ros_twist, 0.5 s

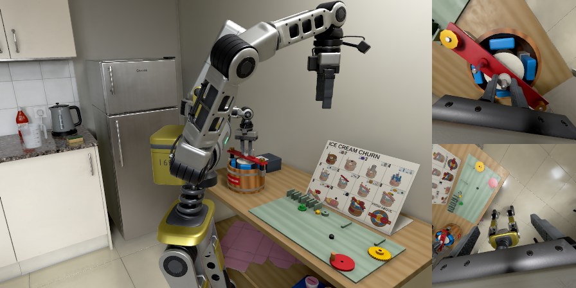R 391 -101 575, 0 0 -100, 0 -100 0, 110. L 135 556 190, 0 0 -100, -97 26 0, 26. Base. Camera 256 -942 712, -18 94 -30, 98 18 -2

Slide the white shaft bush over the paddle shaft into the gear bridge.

right_twist: {linear: {x: 0.000, y: 0.000, z: 0.000}, angular: {x: 0.00, y: 0.00, z: 0.00}}
right_gripper: {position: 0.110}
left_twist: {linear: {x: 0.001, y: 0.000, z: -0.029}, angular: {x: 0.00, y: 0.00, z: 0.00}}
left_gripper: {position: 0.000}
cmd_vel: {linear: {x: 0.000, y: 0.000}, angular: {z: 0.000}}
